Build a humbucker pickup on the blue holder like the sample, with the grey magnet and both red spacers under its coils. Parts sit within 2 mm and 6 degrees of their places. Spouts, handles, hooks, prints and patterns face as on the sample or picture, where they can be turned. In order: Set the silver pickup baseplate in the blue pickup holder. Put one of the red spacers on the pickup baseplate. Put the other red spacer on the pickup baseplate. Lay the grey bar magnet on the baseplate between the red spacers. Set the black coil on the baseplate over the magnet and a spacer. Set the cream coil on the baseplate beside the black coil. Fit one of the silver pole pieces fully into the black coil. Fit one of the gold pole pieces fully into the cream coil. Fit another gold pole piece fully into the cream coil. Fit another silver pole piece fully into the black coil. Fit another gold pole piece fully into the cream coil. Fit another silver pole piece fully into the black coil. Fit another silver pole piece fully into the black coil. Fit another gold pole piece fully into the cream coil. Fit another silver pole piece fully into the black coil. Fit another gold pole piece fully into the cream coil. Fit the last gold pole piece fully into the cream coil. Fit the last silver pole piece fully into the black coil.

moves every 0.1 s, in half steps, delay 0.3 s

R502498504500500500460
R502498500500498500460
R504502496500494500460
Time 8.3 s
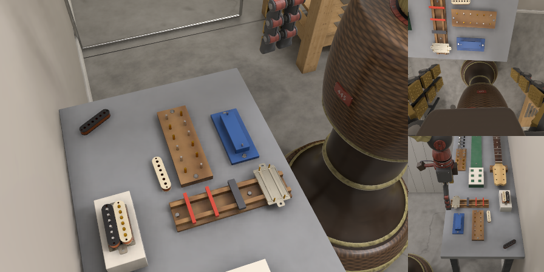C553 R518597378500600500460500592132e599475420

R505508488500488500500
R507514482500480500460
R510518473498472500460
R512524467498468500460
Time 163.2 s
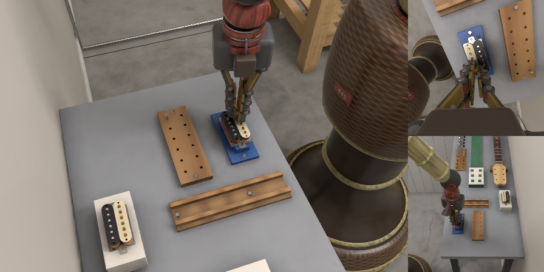C553 R515645376500600500400500495007e571493405

R502486504492472499500
R502482506490466499500
R502482506490466499500
R502488504494478498500
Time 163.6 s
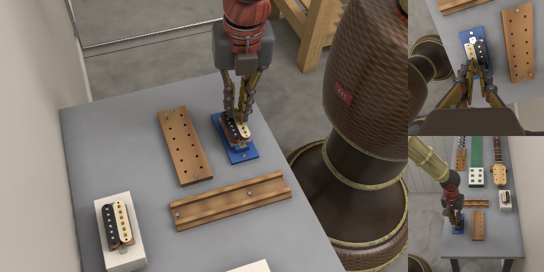C553 R515644376500600498401500488011e572492406

hold
R500498502
hold
R502498504500500500489
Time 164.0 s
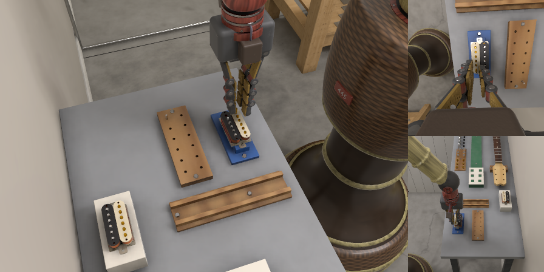C553 R515642376502600493405500469011e573491409

hold
hold
R500496502
hold
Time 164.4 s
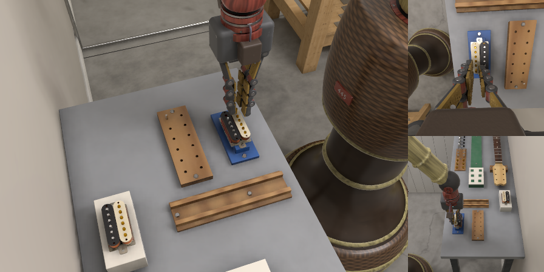C553 R515642376502600493405500469011e573491409

hold
hold
hold
hold
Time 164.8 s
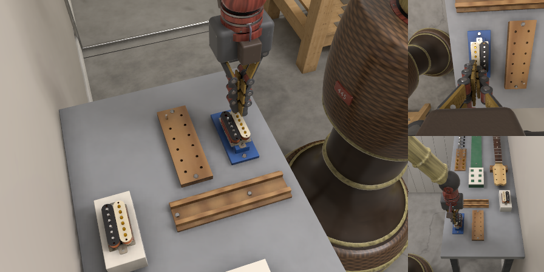C553 R515642376502600493405500469000e573491409

R502500502
R502504502
R502510504
R502512504
R504520504
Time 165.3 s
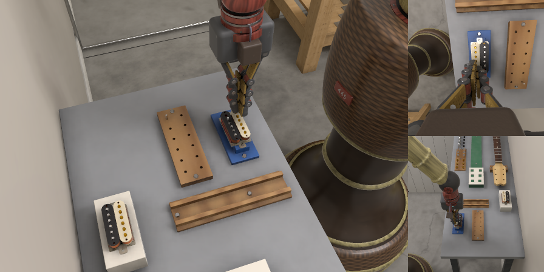C553 R515642376502600493405500469000e573491409

R504524504
R504522504
R504516504
R504512504
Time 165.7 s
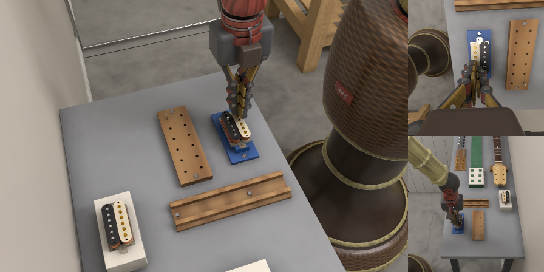C553 R515644376502600493405500469000e572492408

hold
hold
R502498502500500500510
R498484502500502500507
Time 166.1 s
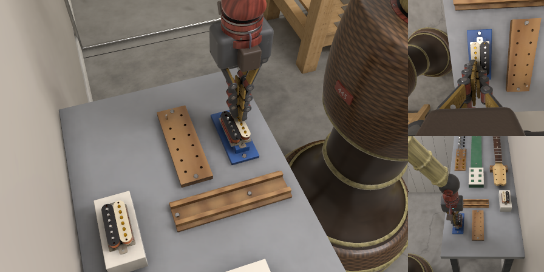C553 R515646376502600493405500469000e571493408

R476466504502506500500
R450452505502512502500
R422462507504516502500
R404484510504518500500
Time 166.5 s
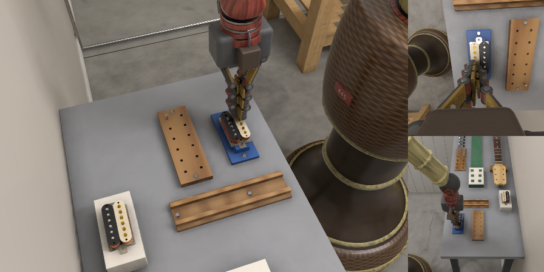C553 R514644376502600494405500470001e571492408

R394502509506520500500
R400514509506520502500
R422528507504516504500
R448540507502514504500
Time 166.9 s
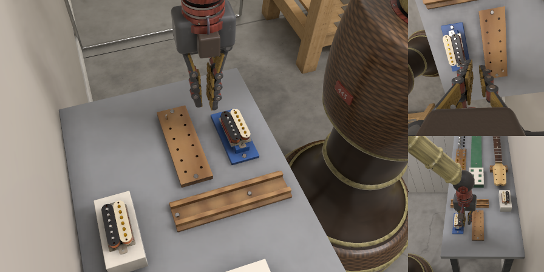C553 R497638377501600496402501481013e566493408

R474544506502510502500
R492542503502506502500
R500530500
R502518502
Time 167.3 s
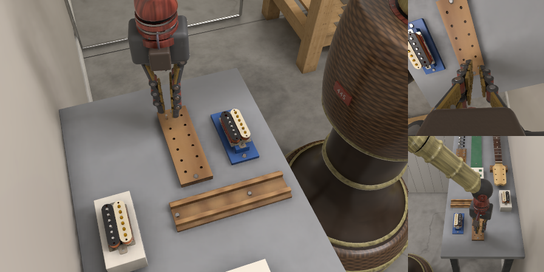C553 R482646378501600499400501493013e553502406

R502506502
hold
hold
hold
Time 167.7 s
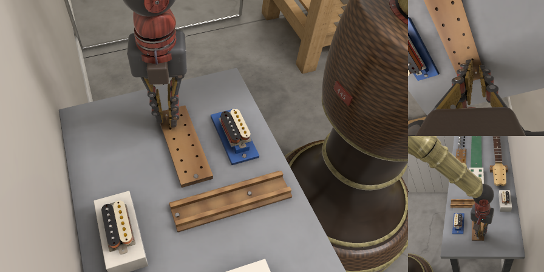C553 R481652378500600500400500495013e549507404

R500498502500500500487
hold
hold
R502496502
hold
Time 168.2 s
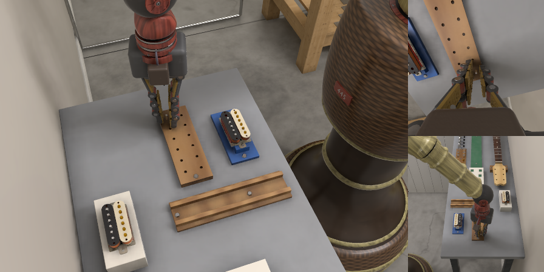C553 R481652378500600500400500495013e549507404

hold
hold
hold
hold
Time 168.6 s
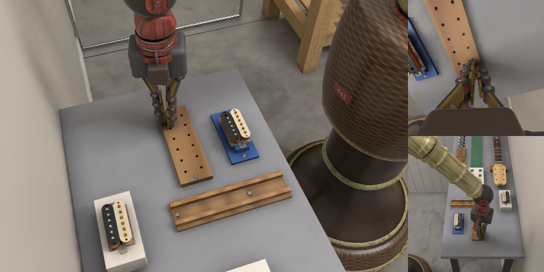C553 R481652378500600500400500495004e549507404

hold
R502486502
R502472502
R508450501
R518436499
R550438495
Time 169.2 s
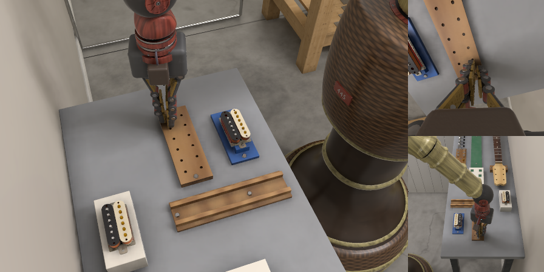C553 R481652378500600500400500495004e550507404

R582454491500500500500
R600476489
R597492488
R582508491
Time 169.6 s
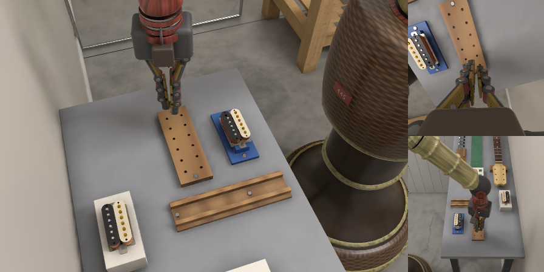C553 R486641377500600500400500495004e558499406

R560514494
R536516498
R518514501
R508508501
